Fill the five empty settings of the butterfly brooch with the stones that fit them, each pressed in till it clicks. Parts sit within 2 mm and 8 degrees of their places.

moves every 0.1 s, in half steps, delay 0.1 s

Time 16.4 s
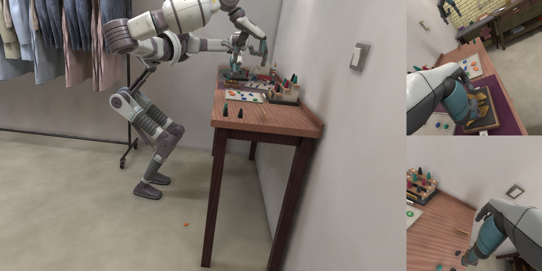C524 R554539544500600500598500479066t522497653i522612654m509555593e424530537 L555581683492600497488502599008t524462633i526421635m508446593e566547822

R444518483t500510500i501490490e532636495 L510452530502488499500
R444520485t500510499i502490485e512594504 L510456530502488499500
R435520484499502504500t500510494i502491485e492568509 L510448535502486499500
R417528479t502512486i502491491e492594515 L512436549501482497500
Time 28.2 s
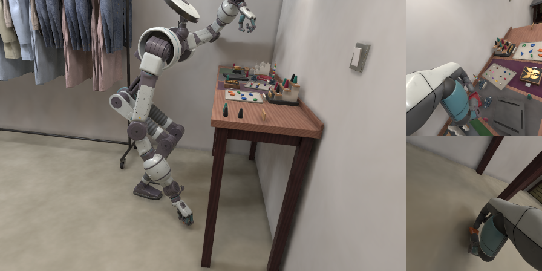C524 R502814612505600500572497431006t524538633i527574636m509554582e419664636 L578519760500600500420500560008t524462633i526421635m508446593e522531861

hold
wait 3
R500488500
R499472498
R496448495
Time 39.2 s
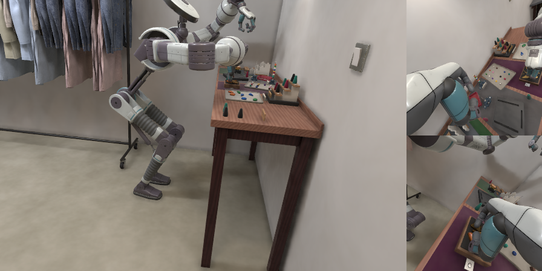C524 R552590684498600508507492599004t524542627i526578635m509554592e506539552 L577519759500600500420500560008t524462633i526421635m508446593e521530862

Rt501493510
R501530504t501492511
R501516504t501491512
R501500502t501490512e497512497
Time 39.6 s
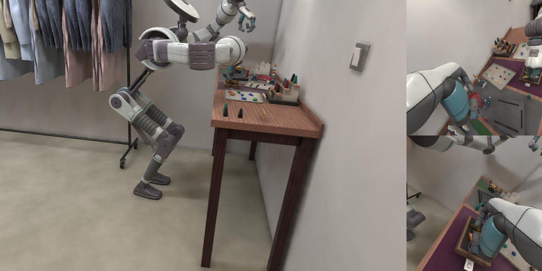C524 R552589684498600508507492599005t524541629i526578635m509554592e506538552 L577519760500600500420500560008t524462633i526421635m508446593e521530862

R500492494t501489511
R500484481t500489508
R499464458503504501500
R499444439503510501500t499492503
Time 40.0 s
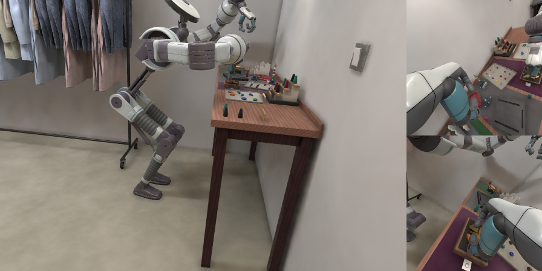C524 R552586682497600509507492599012t525533640i526578635m509554592e505538552 L578520760500600500420500560008t524462633i526421635m508446593e521530862

R497424417500520500500t500503496e415478459
R496416402498528501500t500507493e398482454
R496416389497532499500t500507493e386486456
R498422382498532501500t500504496e389488464
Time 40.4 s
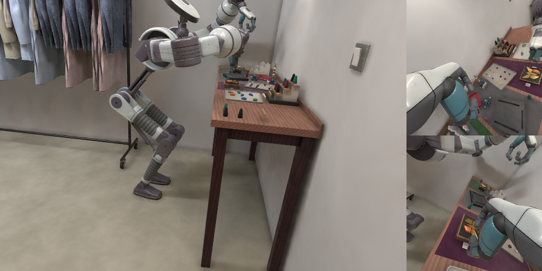C524 R552569662499600509524491597010t524536635i526578635m509554592e483534542 L578519760500600500420500560008t524462633i526421635m508446593e521530862

R497428379496532501500e392496469
R498432376496532501500
R498436374496532501500
R499438372496532501500
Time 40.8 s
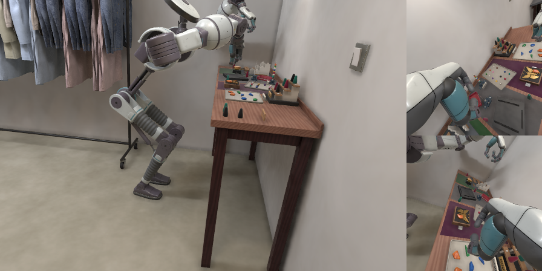C524 R551557641501600508543492590008t524537633i526578635m509554592e467534537 L578520760500600500420500560008t524462633i526421635m508446593e521530862

R498444370496532501500
R500448367494532502500
R500450367494532502500e441514495
R500452367494534502500e451514498
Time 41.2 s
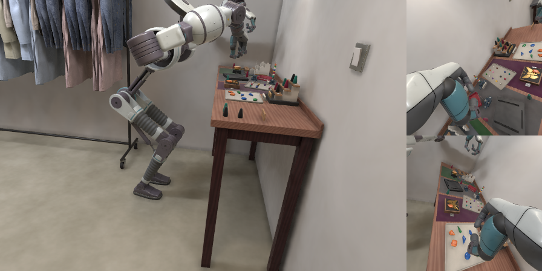C524 R551545615502600506561494579008t524537633i526578635m509554592e449535535 L578519760500600500420500560008t524462633i526421635m508446593e521530862

R499458365496534501500e455516498
R499458365496534501500
R500462363496532501500
R500462363494532502500
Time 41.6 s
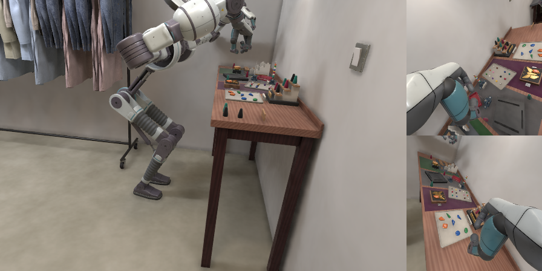C524 R550537588502600505578496563008t524537633i526578635m509554592e439538534 L578519760500600500420500560008t524462633i526421635m508446593e521530862

R500466363495532504500
R500468363495532504500
R501472365496534501500
R500474374496534501500
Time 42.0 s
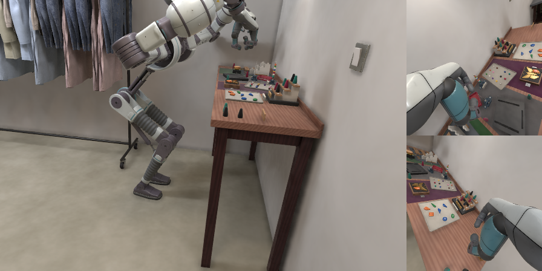C524 R550530561501600503590498544008t524537633i526578635m509554592e435538534 L578519760500600500420500560008t524462633i526421635m508446593e521530862

R500480392496530501500
R500484413494524502500
R503490440494518502500
R502492463496512501500
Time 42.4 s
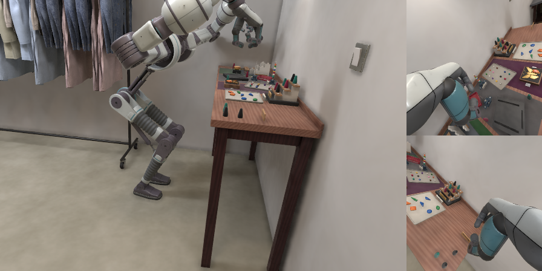C524 R549526540500600502596499526008t524537633i526578635m509554592e434538535 L578519760500600500420500560008t524462633i526421635m508446593e521530862

R503496484
hold
hold
hold
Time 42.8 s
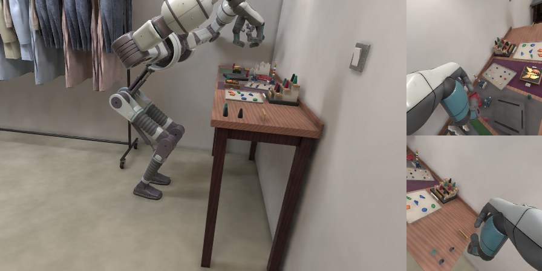C524 R549526537500600501597500523008t524537633i526578635m509554592e435537535 L578519760500600500420500560008t524462633i526421635m508446593e521530862

L498504488t500504500i499497500
L492508471500502500500i499496500
L488514445500506500500
R501502497 L484518421500512500500
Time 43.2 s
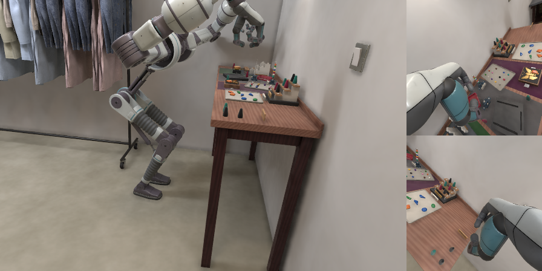C524 R549525537500600500597500523008t524537633i526578635m509554592e435537535 L577520756500600500420500560013t524465633i526418635m508446593e523530861

L478528396498522501500
L474536378498530501500e561484456
L471542370498536501500e566484450
L471542370498536501500e571486442
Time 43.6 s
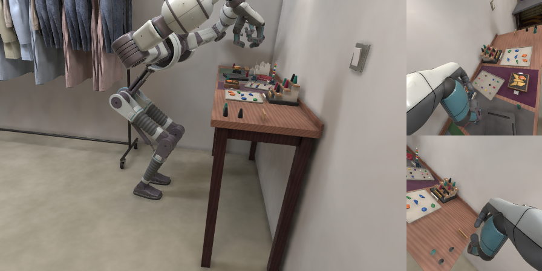C524 R550526537500600500597500523008t524537633i526578635m509554592e435537535 L572526735500600500431500572014t524466633i526417635m508446593e533527854

L472546372496536501500e576498436
L472550372496536501500e576498430
L472556374496538501500
L471558377496536499500
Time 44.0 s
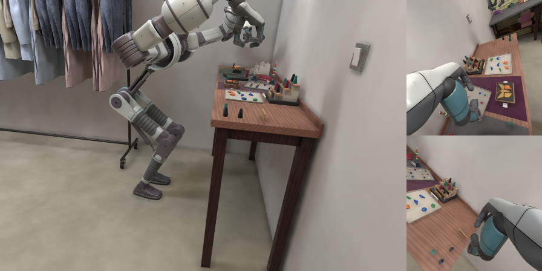C524 R549526537500600500597500523008t524537633i526578635m509554592e435537535 L566536710499600499451500587014t524466633i526417635m508446593e548525841

L474562378496536499500e575518409
Re504506499 L474564378496536501500e574520407
Re504508499 L474570380498538501500e568526401
L473576382498536501500e565536400
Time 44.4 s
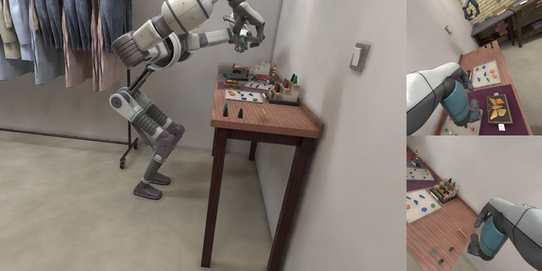C524 R549526537500600500597500523008t524537633i526578635m509554592e435537535 L561548685499600499474501597014t524466633i526417635m508446593e563527823

L476578386496536501500e558542398
L476582390496536501500e553552400
L478590396496536501500e546560398
L478592398498536501500e540562400
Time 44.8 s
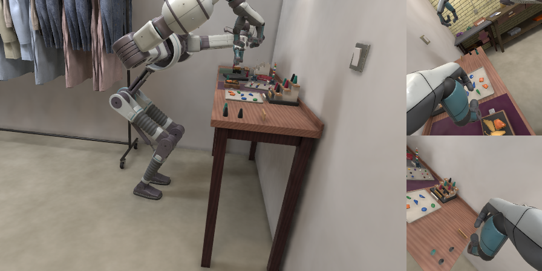C524 R549526537500600500597500523008t524537633i526578635m509554592e435538534 L556563663497600498499502600014t524466633i526417635m508446593e576535802

L481598407498536501500e531566405
L484594415498536501500e524566414
L486586435496532501500
L490570451498526501500
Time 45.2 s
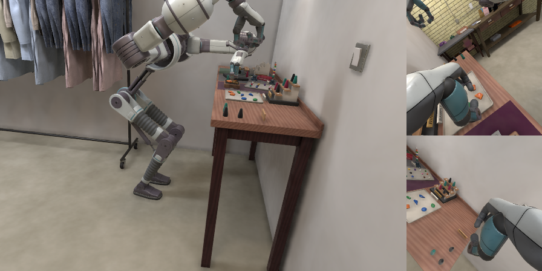C524 R550526537500600500597500523008t524537633i526578635m509554592e435538534 L552582645496600499524502597014t524466633i526417635m508446593e582547782

L494550470498518501500
L496532482498512501500
L497516492
L499504498499502498500
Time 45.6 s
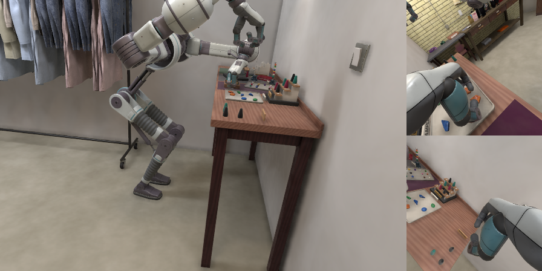C524 R550526537500600500597500523008t524537633i526578635m509554592e435538534 L551592639495600498536503593014t524466633i526417635m508446593e584556773

L500500500
hold
hold
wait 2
L500508500
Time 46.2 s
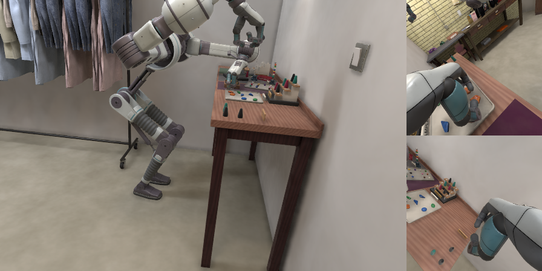C524 R550526537500600500597500523008t524537633i526578635m509554592e435538534 L551592639496600498536503593014t524466633i526417635m508446593e584557773

L502516499
L502522499501500502500
L502520499t500499501i500502500
L500514500t500499500i500502499
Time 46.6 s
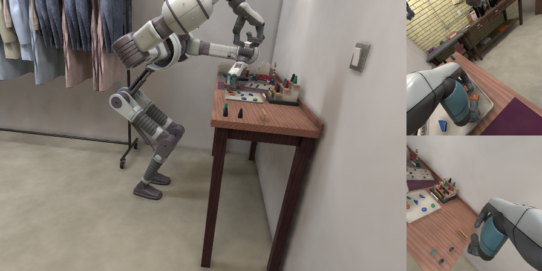C524 R549526537500600500597500523008t524537633i526578635m509554592e435538534 L551595639495600498536503593014t524466633i526417635m508446593e583558773

L500508500t501497499i501503499m500500497
Lt500501500i500501500m500500501
Lt500499500i500502500m500500499
Lt500501501i500500501m500500502
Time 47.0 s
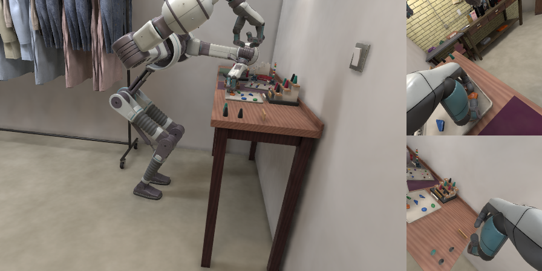C524 R549526537500600500597500523008t524537633i526578635m509554592e435538534 L551596639495600498536503593012t524465633i526420635m508446592e583560773

Lt500497500i500504500
Lt500496500i500505500
Lt500496500i501505500
Lt500502500i500501500
Lt500500499i500502499m500500499
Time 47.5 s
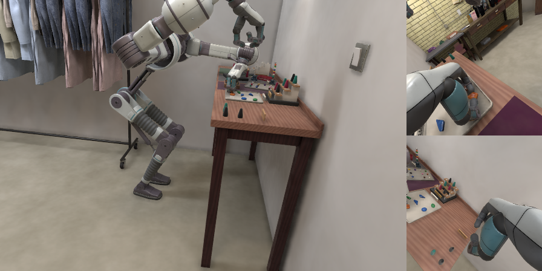C524 R549526537500600500597500523008t524537633i526578635m509554592e435538534 L551596639495600498536503593008t524463634i526423636m508446593e583560773

Lt500498498i500503498m500501496
L500500500i501503499
L500496500t501496499i501504499m500500496
L500492500t500497500i500503499m500500496e501488504
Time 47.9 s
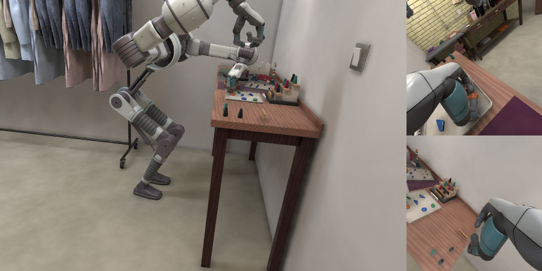C524 R550526537500600500597500523008t524537633i526578635m509554592e435538534 L551596639495600498536503593008t524463633i526423635m508447590e583560773

L500486500t500498500i500502499
L500484500m500499497
L500486500
L500492500
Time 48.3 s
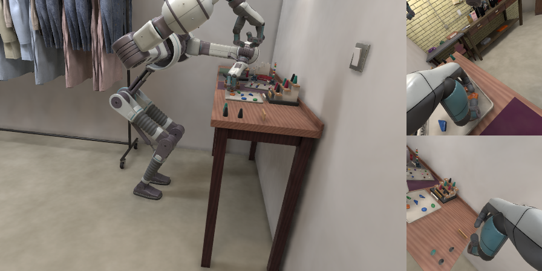C524 R549526537500600500597500523008t524537633i526578635m509554592e435538534 L551594639495600498536503593008t524463633i526423635m508446586e584557773

hold
hold
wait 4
L501494502
L499488504500502500500
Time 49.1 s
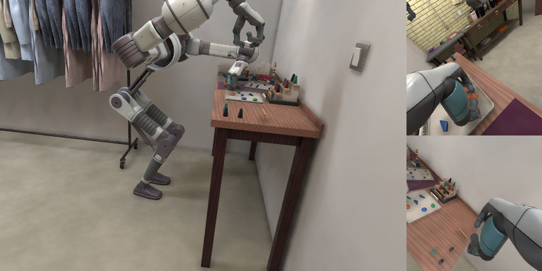C524 R549526537500600500597500523008t524537633i526578635m509554592e435538534 L551593639495600498536503593009t524463633i526423635m508445585e584557773

L499478511500510500500
L499470517500520500500
L502462525500536500500
L503460533500550500500
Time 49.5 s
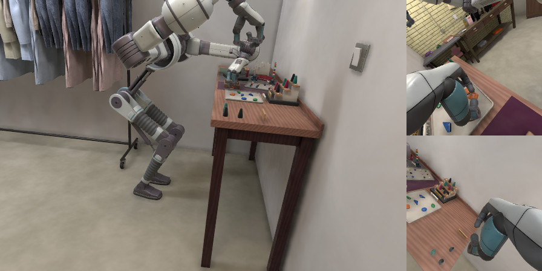C524 R549526537500600500597500523008t524537633i526578635m509554592e435538534 L551588642495600499544504590009t524463633i526423635m508445585e584556773

L503462541500560500500e502504487
R500500500 L501468546500562500500t500497499i500503499e502502482
L502472550500562500500e502502482
L501478552502560499500t500496499i501504499m500500499e502504480
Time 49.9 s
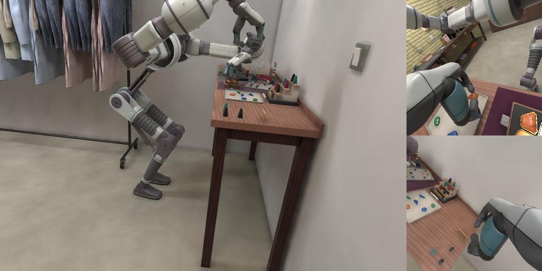C524 R549526537500600500597500523008t524537633i526578635m509554592e435538534 L551581650495600499576504565008t524463633i526423636m508445585e584557771

L501482554502560499500t500496498i501504498m500500498e502502480
L501486554502562499500m500499497e502502480
L502490556503562501500e502502480
L502494556502562499500e501500483
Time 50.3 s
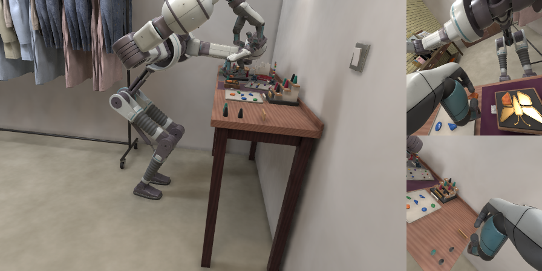C524 R549526537500600500597500523008t524537633i526578635m509554592e436538534 L551577661496600500596504529009t524463633i527424636m508445582e584558769

L502500556502562499500e501496485
L502502556502562499500e503462501
L502506556504562499500e503426509
L502506556504560499500e501402515
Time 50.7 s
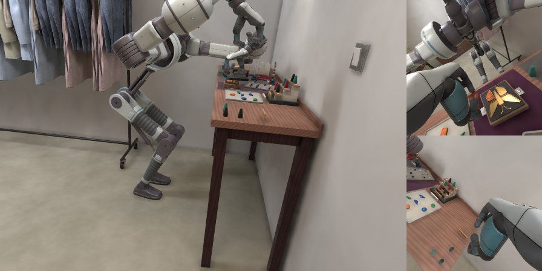C524 R550526537500600500597500523008t524537633i526578635m509554592e435538534 L552577672496600501599504487009t524463633i527424636m508444582e584557767

L500514557502560499500e496402514
L501518554502560499500e493404517
L502524550502562499500e490402508
L502526544502560499500e487404500
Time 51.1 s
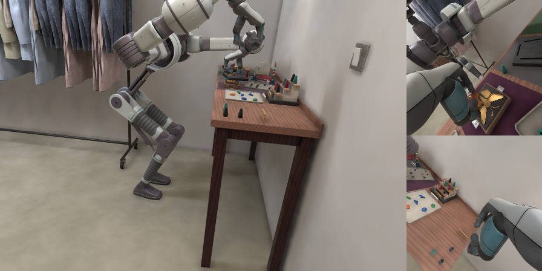C524 R549526537500600500597500523008t524537633i526578635m509554592e435538534 L552580683497600503585504448009t524463633i527424636m508444582e584538771

L501526534502554499500e485410494
L500524525502546499500e486424490
L501518515500532500500e489448485
L501514508499520498500e492468490
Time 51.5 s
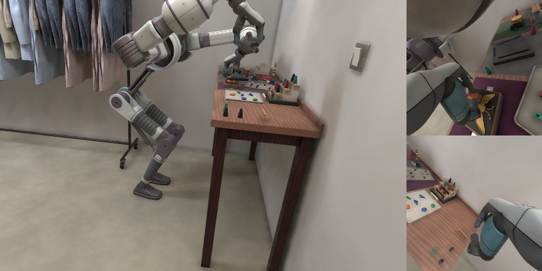C524 R549526537500600500597500523008t524537633i526578635m509554592e435538534 L552585690498600504561504421009t524463633i527424636m508444582e581521770

L501506502499510498500t500496499e496482493
L500500500t500497499i500503499m500501501
Lm500501502
hold
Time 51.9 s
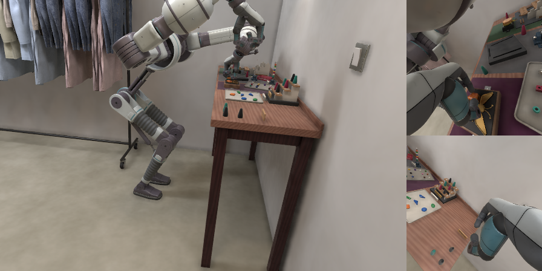C524 R549526537500600500597500523008t524537633i526578635m509554592e436538534 L552587690499600504556504417009t524463633i526424636m508445582e580517769

Lm500500502
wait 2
L500506500498500501500e499496503
L501510502496500499500e496488506
L499512503496500499500e494480506
